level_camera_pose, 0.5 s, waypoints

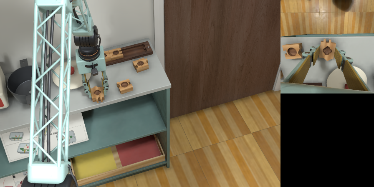R -274 1483 1266, 0 100 0, -99 0 -15, 54. Camera 1521, -4 77 64, 100 5 0
R432871566500600500401500485054

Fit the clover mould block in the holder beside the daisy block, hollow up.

R434859572500600500400500493042
